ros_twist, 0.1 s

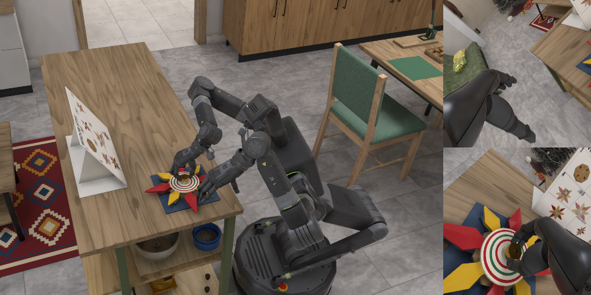R 517 -13 846, 0 0 -100, 100 0 0, 28, tips 15 24 125, 24 66 126, 6 67 125, -10 40 66, -21 39 60. L 459 328 1083, 0 0 -100, -100 0 0, 96, tips 15 12 123, 21 -106 124, 4 -106 125, -13 -107 122, -28 -104 102. Base. Camera 719 1315 2103, -20 -75 -63, -98 21 5

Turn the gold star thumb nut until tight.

right_twist: {linear: {x: 0.000, y: 0.000, z: 0.000}, angular: {x: 0.00, y: 0.00, z: 0.00}}
right_gripper: {position: 0.025}
right_thumb: {thumb_x: 0.000, thumb_y: 0.000, thumb_z: 0.000}
right_index: {index_x: 0.001, index_y: 0.012, index_z: 0.002}
right_middle: {middle_x: 0.000, middle_y: -0.016, middle_z: 0.000}
right_ring: {ring_x: 0.000, ring_y: 0.000, ring_z: 0.000}
right_little: {little_x: 0.000, little_y: 0.000, little_z: 0.000}
left_twist: {linear: {x: 0.000, y: 0.000, z: 0.000}, angular: {x: 0.00, y: 0.00, z: 0.00}}
left_gripper: {position: 0.096}
left_thumb: {thumb_x: 0.000, thumb_y: 0.000, thumb_z: 0.000}
left_index: {index_x: 0.000, index_y: 0.000, index_z: 0.000}
left_middle: {middle_x: 0.000, middle_y: 0.000, middle_z: 0.000}
left_ring: {ring_x: 0.000, ring_y: 0.000, ring_z: 0.000}
left_little: {little_x: 0.000, little_y: 0.000, little_z: 0.000}
cmd_vel: {linear: {x: 0.000, y: 0.000}, angular: {z: 0.00}}
